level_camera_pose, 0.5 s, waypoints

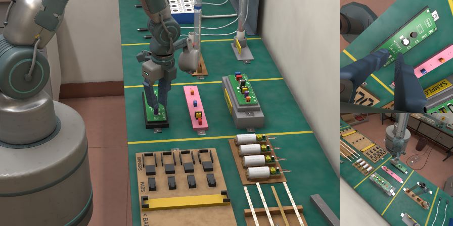R -30 876 1436, -4 100 9, 74 -3 67, 20. Camera 1734, 0 54 84, 100 0 0
R492719609496600509574497567020

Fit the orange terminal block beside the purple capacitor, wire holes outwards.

R507717628452586514527499596021
